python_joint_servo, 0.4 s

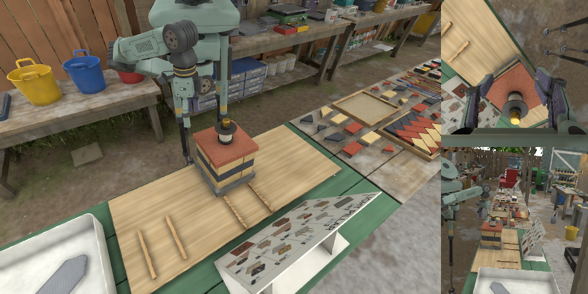R joints 70 116 -59 106 -54 109 153, 600 -46 303, 0 0 -100, -98 22 0, 80. Torso joints 618. Base. Camera 1176 -16 715, -70 9 -70, 12 99 1
arm.servo_j([1.213, 2.028, -1.027, 1.851, -0.944, 1.900, 2.670])
arm.gripper.move(0.080)
torso.move(0.618)
base.move(0.000, 0.000, 0.000)

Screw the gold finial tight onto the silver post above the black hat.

arm.servo_j([1.248, 2.015, -1.018, 1.852, -0.953, 1.919, 2.635])
